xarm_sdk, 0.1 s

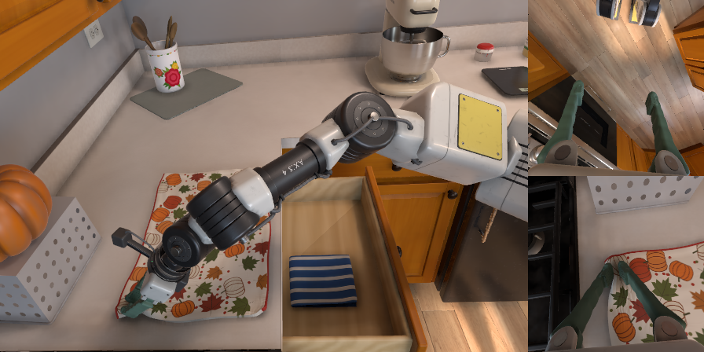R 825 -705 934, 43 -48 -77, -72 -69 3, 10. L 433 -18 903, 0 0 -100, 0 100 0, 124. Camera 895 -177 1561, -50 -61 -61, -73 68 -8
right.set_servo_cartesian([824.6, -704.7, 934.2, 177.9, -39.9, -44.6])
right.set_gripper_position(71)
left.set_servo_cartesian([433.4, -18.2, 902.6, -180.0, -0.1, -180.0])
left.set_gripper_position(850)

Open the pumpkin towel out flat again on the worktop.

right.set_servo_cartesian([821.7, -709.7, 932.2, 178.5, -40.0, -45.0])
right.set_gripper_position(37)
left.set_servo_cartesian([433.6, -18.6, 902.6, -180.0, -0.1, -180.0])
